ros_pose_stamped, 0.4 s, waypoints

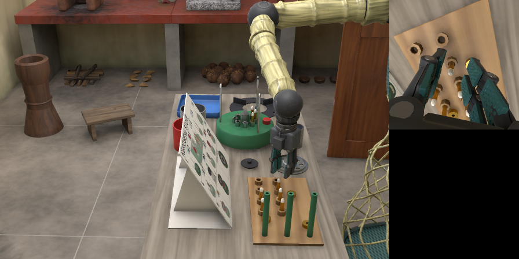R 648 163 99, 0 -1 -100, -64 77 -1, 36. Camera 1159 1411 943, -16 -87 -47, -98 19 -2
pose: {position: {x: 0.6477, y: 0.1629, z: 0.0990}, orientation: {x: 0.340, y: -0.941, z: 0.003, w: 0.000}}
gripper: {position: 0.0357}

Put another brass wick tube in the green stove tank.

pose: {position: {x: 0.6472, y: 0.1617, z: 0.0537}, orientation: {x: 0.340, y: -0.941, z: 0.003, w: 0.000}}
gripper: {position: 0.0298}
